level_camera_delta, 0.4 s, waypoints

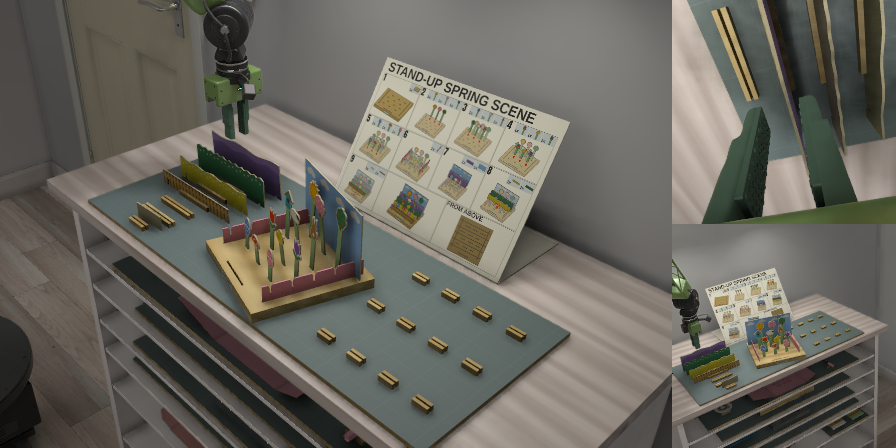R -198 702 1455, 1 100 0, -73 0 -69, 24. Base. Camera 806, 1 53 85, 100 -1 0

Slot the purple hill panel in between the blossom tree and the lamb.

R499541501500500500500 B500500500
